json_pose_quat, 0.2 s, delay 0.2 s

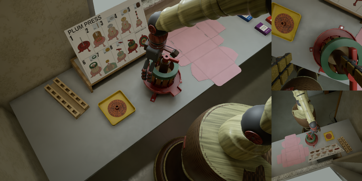R 420 -250 1019, -1 1 -100, -26 -97 0, 118. Base. Camera 399 302 1831, 8 -46 -88, -98 -21 2
{"arm": {"position": [0.420, -0.250, 1.019], "rotation": [0.002, -0.991, 0.130, 0.006], "gripper": 0.118}, "base": [0.000, 0.000, 0.000]}

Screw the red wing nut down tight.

{"arm": {"position": [0.380, -0.296, 1.019], "rotation": [0.004, -0.992, 0.128, 0.002], "gripper": 0.117}}
